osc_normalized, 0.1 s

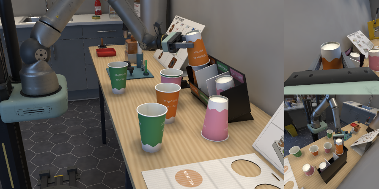R 668 -101 250, 70 -71 11, -68 -70 -22, 60. Camera 180 -1163 502, 23 89 -39, 97 -25 0

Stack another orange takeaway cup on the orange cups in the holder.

[0.032, 0.003, -0.093, 0.005, -0.019, 0.001, -0.08]
